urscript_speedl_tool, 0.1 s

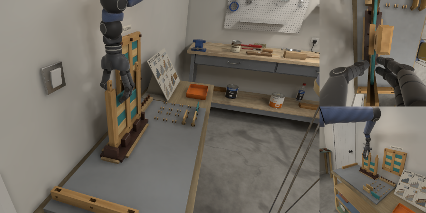R -155 369 782, 4 100 -1, 96 -4 -28, 17, tips 0 -20 176, 15 19 178, -15 18 178. Base. Camera 637, 2 46 89, 100 -4 0

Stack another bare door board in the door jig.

speedl(in_tool([-0.003, 0.004, -0.013, 0.00, 0.00, 0.00]), a=5)
rq_move(224)
set_thumb([0.000, 0.000, 0.000])
set_index([0.000, 0.000, 0.000])
set_middle([0.000, 0.000, 0.000])
set_base([0.000, 0.000, 0.00])
